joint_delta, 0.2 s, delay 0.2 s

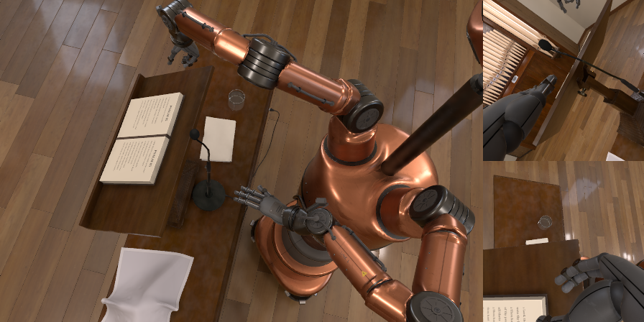R joints 8 47 -77 79 37 70 109, 344 -606 1406, 53 -8 -84, -83 11 -54, 40, tips 12 14 105, 19 66 105, 5 66 105, -8 34 56. L joints 23 52 54 137 -144 31 78, 365 -86 1370, 19 -18 -96, -41 88 -25, 26, tips 47 -87 62, 23 -122 80, 3 -129 86, -15 -121 81. Torso joints 539. Camera 637 95 2467, -25 -28 -93, -85 53 7

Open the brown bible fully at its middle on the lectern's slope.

R503488493479489525505501t500500500i500500500m500500500r500500500 L500500500500500500500501t499500500i500500500m500500500r500500500
